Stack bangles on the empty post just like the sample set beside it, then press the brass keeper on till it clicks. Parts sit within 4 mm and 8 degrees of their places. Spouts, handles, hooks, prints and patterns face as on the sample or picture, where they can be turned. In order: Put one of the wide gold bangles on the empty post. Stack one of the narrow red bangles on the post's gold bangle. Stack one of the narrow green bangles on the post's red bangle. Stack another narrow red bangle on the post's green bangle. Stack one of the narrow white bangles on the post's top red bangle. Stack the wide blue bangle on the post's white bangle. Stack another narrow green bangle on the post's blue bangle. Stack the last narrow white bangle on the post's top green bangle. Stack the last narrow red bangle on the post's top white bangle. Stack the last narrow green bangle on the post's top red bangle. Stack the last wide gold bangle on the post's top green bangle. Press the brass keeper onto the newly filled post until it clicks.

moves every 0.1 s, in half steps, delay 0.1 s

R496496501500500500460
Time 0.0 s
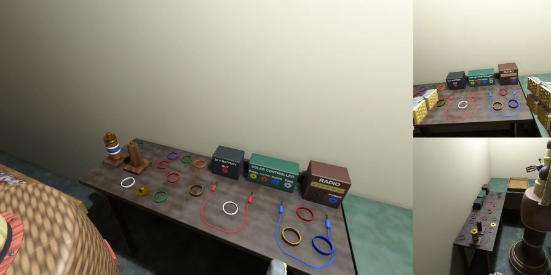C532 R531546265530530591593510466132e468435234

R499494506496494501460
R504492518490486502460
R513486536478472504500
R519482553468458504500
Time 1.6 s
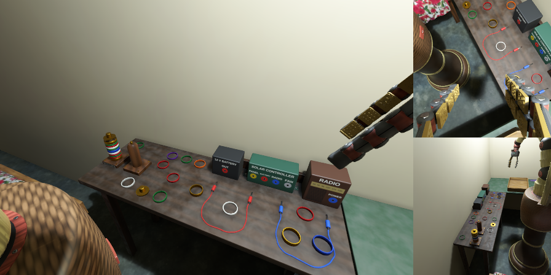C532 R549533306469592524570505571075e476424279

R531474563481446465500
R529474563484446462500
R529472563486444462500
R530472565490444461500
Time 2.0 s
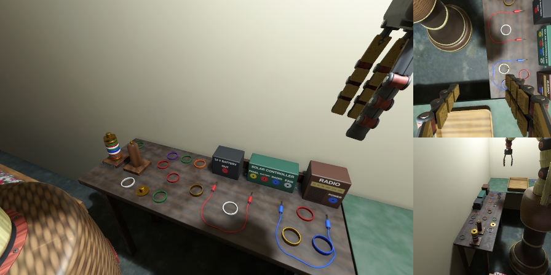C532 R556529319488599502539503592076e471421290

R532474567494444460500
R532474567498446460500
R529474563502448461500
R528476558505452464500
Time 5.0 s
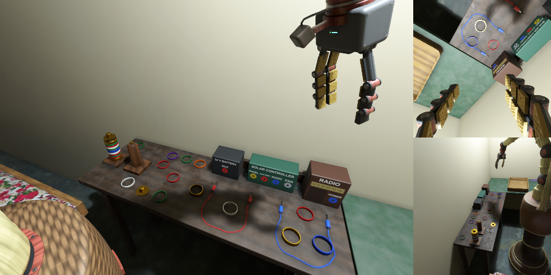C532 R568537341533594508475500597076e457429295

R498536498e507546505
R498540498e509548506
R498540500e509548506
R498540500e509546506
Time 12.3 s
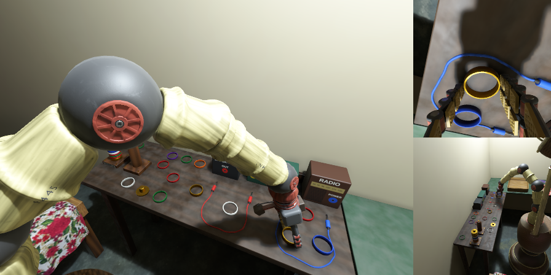C532 R568649341534594503493500600059e471518303

hold
R496478501
R490458502500498500500
R474434513500492500500
R450430526500486500500
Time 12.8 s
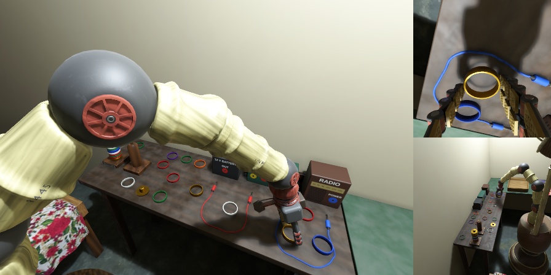C532 R567644341534594503492500600058e469517302

R425440542500480500500
R408460551500476500500
R399472557500474500500
R397476558500472500500
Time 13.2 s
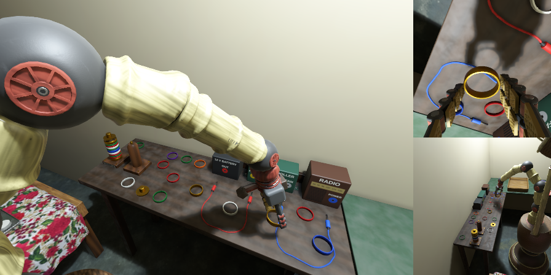C532 R552634350534594508478500598058e457509300

R397474558500472502500
R397476558500472502500
R397474558500472502500
R397476556500472502500
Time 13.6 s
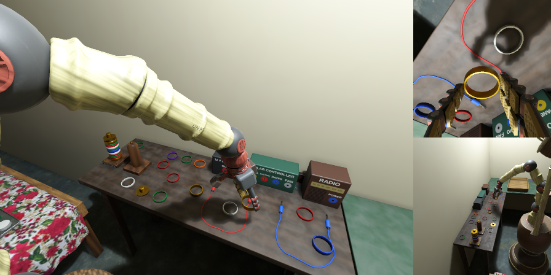C532 R532629362532594514460501592058e444504299

R397474558500472502500
R397476558500472502500
R397476558500472502500
R397476556501472504500
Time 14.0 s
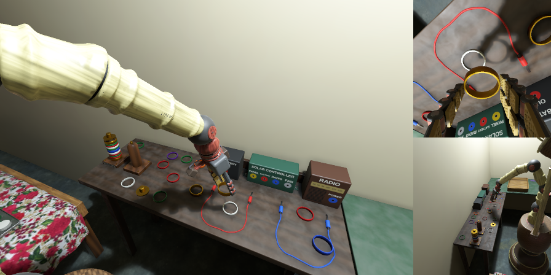C532 R512624373529594519443501582058e434501296

R399474557501472504500
R399476555500472502500
R397476558500472502500
R397474558502472502500
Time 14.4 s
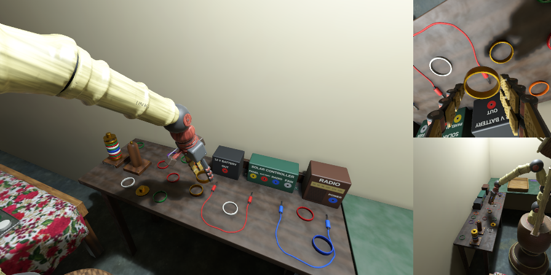C532 R492620385525594524429501570058e427499294

R399474557502472502500
R399474555500472502500
R397474556500472502500
R397474558500472502500
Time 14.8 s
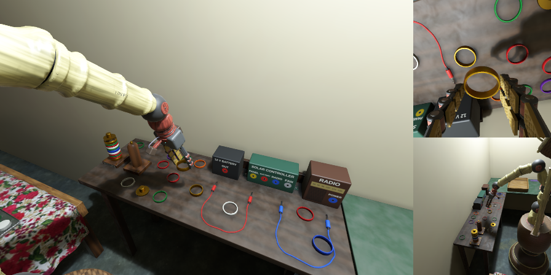C532 R471615396520594528417501556058e422498293

R397474558501470504500
R399474557501470504500
R399474557502472502500
R397474556502472502500
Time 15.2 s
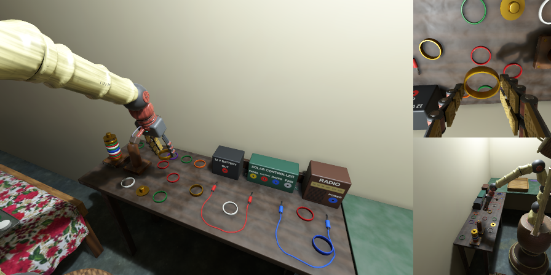C532 R451611408514594531408501538058e420498295

R397474556500472502500
R399474557500472502500
R399476557500472502500
R399478557500472502500
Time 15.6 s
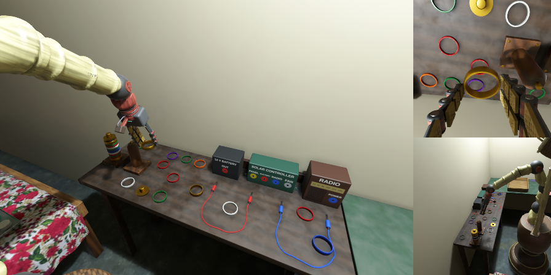C532 R431606420508594533402501520058e417498300

R406488552500474502500
R417498545502476502500
R439506533502482502500
R461506520502488502500
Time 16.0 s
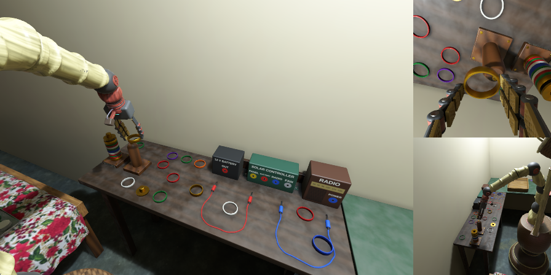C532 R413605430502594534400501503058e414500308

R481504508
hold
R500496498500500502500
hold
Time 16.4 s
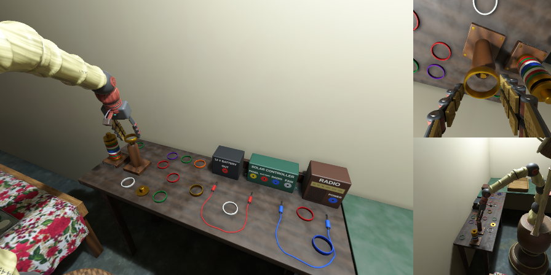C532 R410606432500594534400501500058e413501311

hold
R498498498
R495500497
R493504497
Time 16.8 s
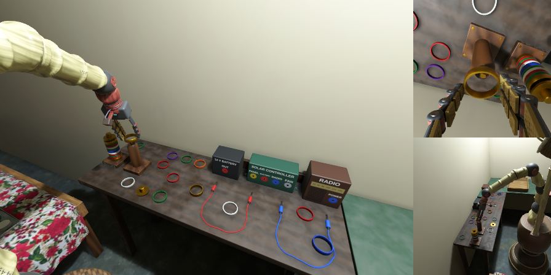C532 R409607432500594534400500500058e413501311

R495508497
R498518498
R500528498
R499550496
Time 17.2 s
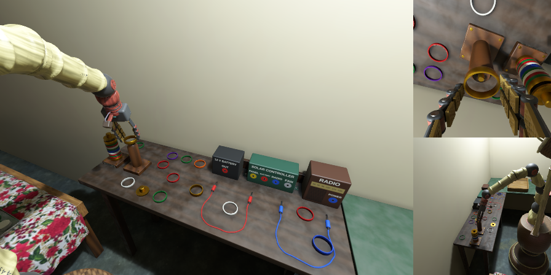C532 R408610432500594534400500500058e413502312

R499568496
R499582496
R500582498
R500582498
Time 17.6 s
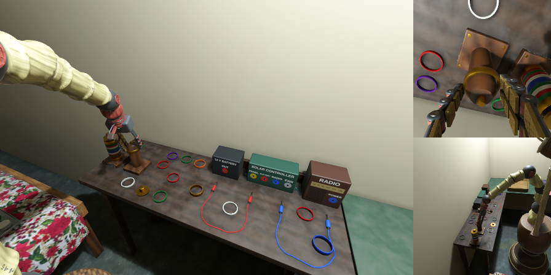C532 R408624432500594534400500500058e412505317

R500580498
R499568496
R499550496
R501532496
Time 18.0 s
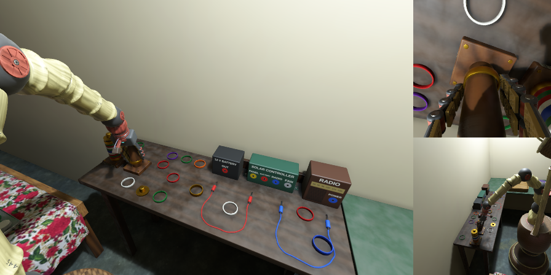C532 R408640432500594534400500500058e412510325

R502516498500500500518
R502506498
hold
hold
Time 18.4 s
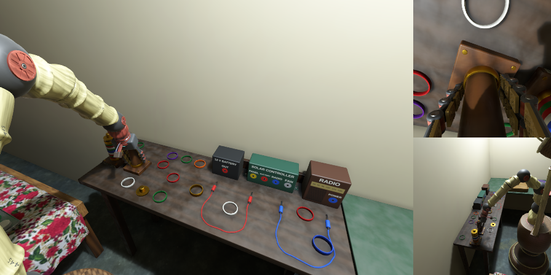C532 R409644432500594534400500500061e412511327

hold
hold
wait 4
R501496496
hold
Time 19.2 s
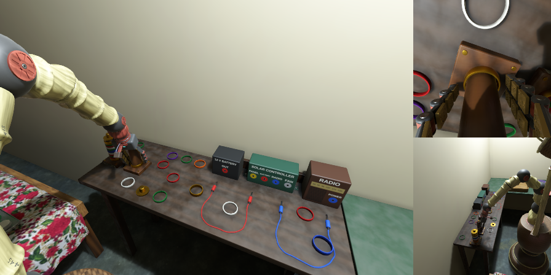C532 R409644432500594533400500500076e412511327

hold
hold
R500478498
R500454498
R500420498
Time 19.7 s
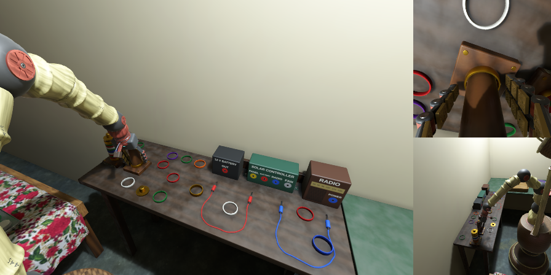C532 R409642432500594533400500500076e412511327

R501398496
R503384495
R509384494500502500500
R528394486500506500500
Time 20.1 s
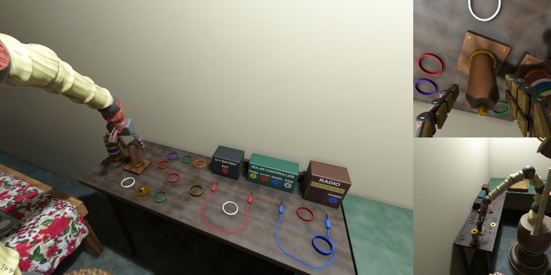C532 R409622431500594534400500500076e413505318

R551410477500510500500
R577450468500516500500
R592490461498518500500
R596532460498520500500
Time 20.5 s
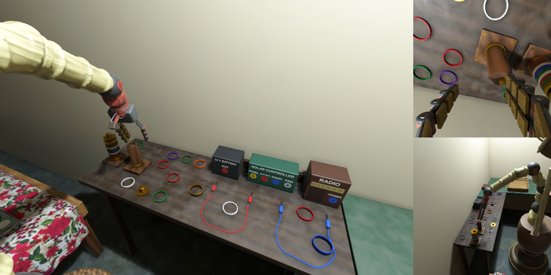C532 R420608427502594534400500508076e415500308

R592554463498518498500
R588568462498518498500
R584568462500516498500
R584570462500516498500
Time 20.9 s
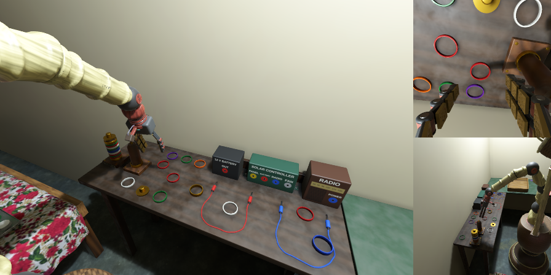C532 R438619420506595532402499520076e419501307

R581570465500516498500
R567574470500514498500
R549572478500510498500
R528560486500506498500
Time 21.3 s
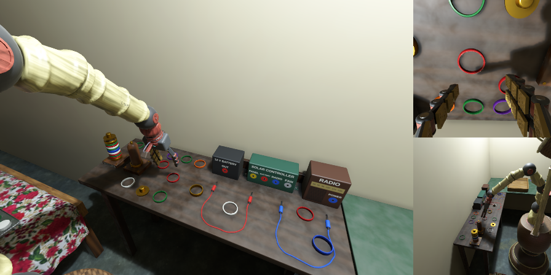C532 R453634414509595531404500530076e424504311

R513540493
R505518495
hold
hold
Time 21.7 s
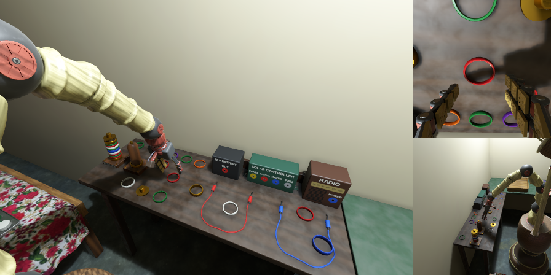C532 R456642412510595531405500531076e426507315

hold
hold
R501512496
R504526491
R504534491
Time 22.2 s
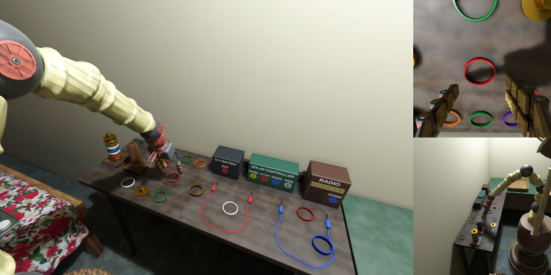C532 R456642412511595531405500531076e426507316

R503528495500500502479
R500516498
R500506498
hold
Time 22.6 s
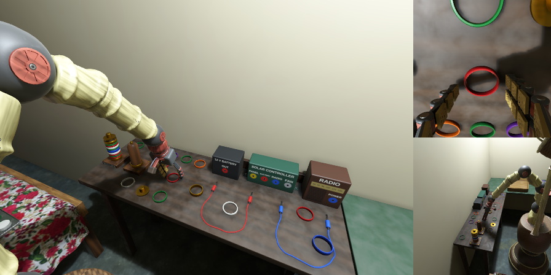C532 R457649412510595530405500531076e428509319

hold
hold
hold
hold
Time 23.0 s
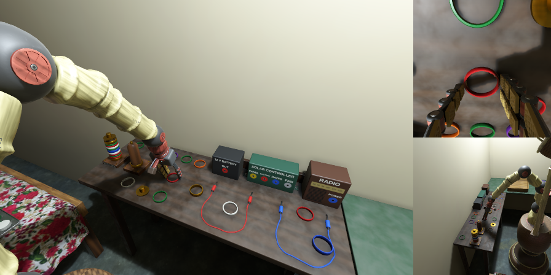C532 R457649412510595531405500531058e428509319

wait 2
R500480498
R496460499
R482430504502498500500
R467412511500494500500
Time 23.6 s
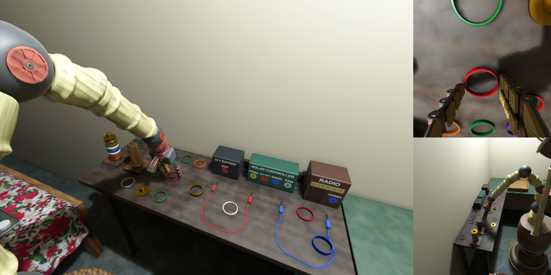C532 R456646412510595531405500531058e427508317

R447408521500490500500
R430416528500486500500
R420426530500484500500
R419428531500484500500
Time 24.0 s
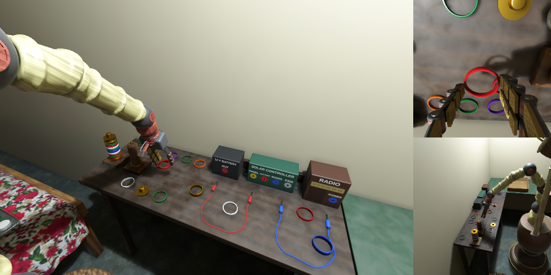C532 R447630416508595532403500525058e422503310

R419428531500484500500
R417428531500484502500
R415430534500482502500
R413438534500482502500
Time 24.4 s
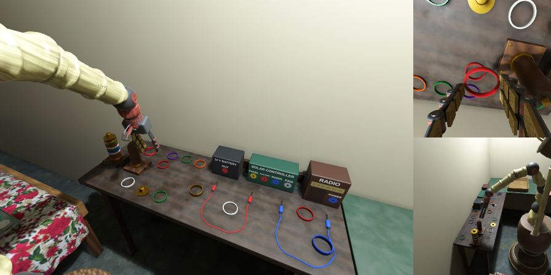C532 R430616422505595532401501515058e417501308

R417456533500484502500
R424476530500486502500
R443490522500488502500
R462496512500492500500
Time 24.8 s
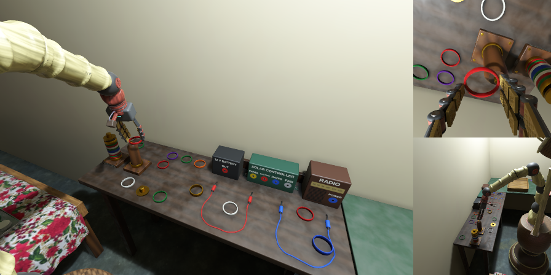C532 R414607429501595532400500504058e414501310

R480498504
R494496499
R500496498502498502500
hold
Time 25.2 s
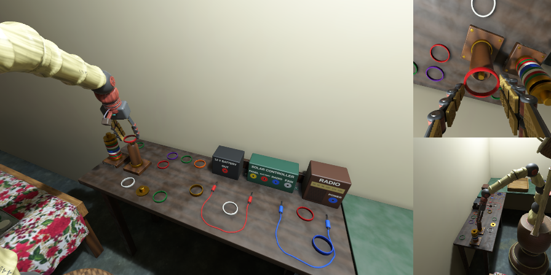C532 R409607432501595532400501500058e413501312

hold
hold
R502508498
R502524498
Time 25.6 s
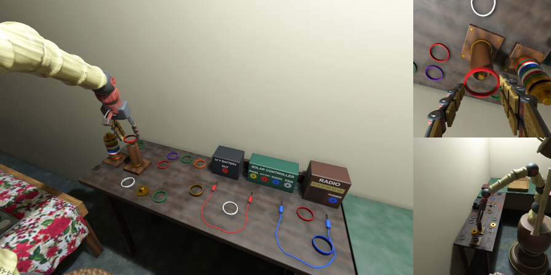C532 R409607432500594533400500499058e413501312

R502548498
R500564498
R499576496
R499580496
